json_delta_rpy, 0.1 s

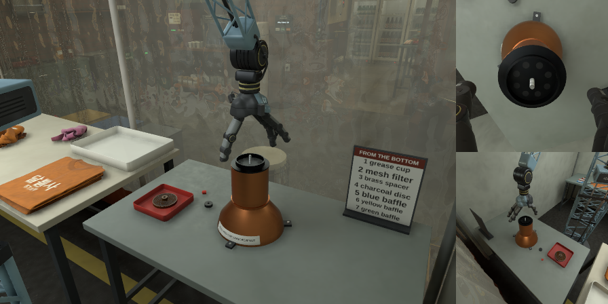R 487 -538 291, 1 0 -100, 69 -72 0, 152, tips 0 -91 176, 30 123 159, 0 90 178, -30 121 159. Camera -402 -689 693, 88 22 -42, 22 -97 -3

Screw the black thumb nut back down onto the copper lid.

{"arm": {"index": {"index_x": 0.0, "index_y": 1.2, "index_z": -1.4}}}
